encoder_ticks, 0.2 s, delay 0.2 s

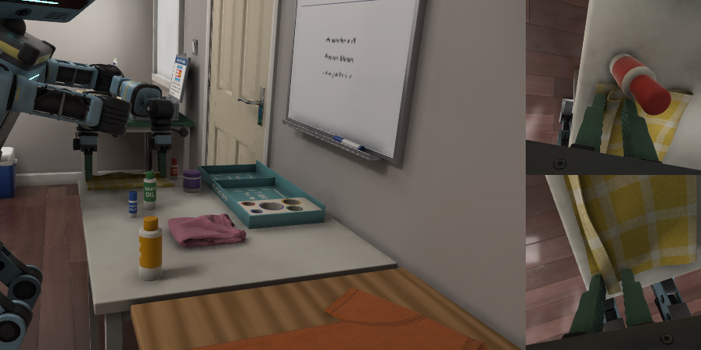R joints 103 -17 -99 91 79 -98 103, 292 125 805, 0 -22 -98, 11 -97 21, 19. L joints 110 39 -98 97 -92 65 -116, 524 146 805, 3 -23 -97, 10 -97 23, 19. Torso joints 391. Base. Camera 394 -1449 1248, 28 92 -26, 96 -27 7
3219,1859,925,3084,2952,934,3221,19,3296,2488,931,3152,996,2792,726,19,391,0,0,2048

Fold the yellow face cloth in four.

3216,1887,938,3124,2933,962,3228,28,3314,2464,918,3146,983,2832,752,28,391,0,0,2048
